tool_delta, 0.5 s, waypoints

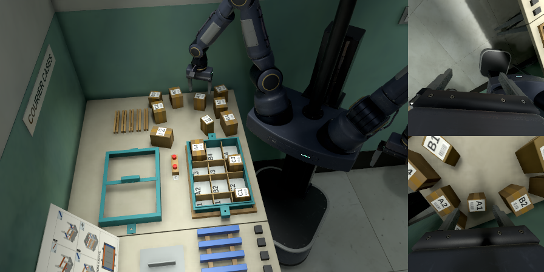R -22 1018 1218, 1 100 -1, -97 1 25, 78. L 565 824 610, 0 100 0, -84 0 55, 110. Base. Camera 1135, 0 74 67, 100 0 0

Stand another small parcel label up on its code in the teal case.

R499502548499499500500 L500500500 B500500500
